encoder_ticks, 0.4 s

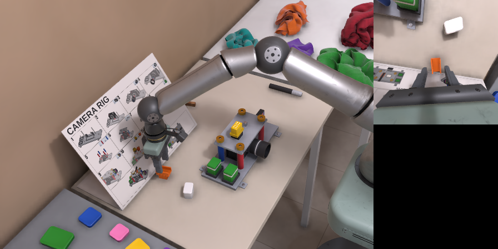R joints -4 61 43 66 -40 67 30, 637 279 61, 0 0 -100, -27 96 0, 44. Torso joints 485. Base. Camera -24 941 1063, 47 -57 -68, -83 -55 -10
2004,2736,2532,2804,1596,2809,2394,44,485,0,0,2048

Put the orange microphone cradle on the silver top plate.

1998,2758,2515,2812,1590,2777,2408,44,485,0,0,2048
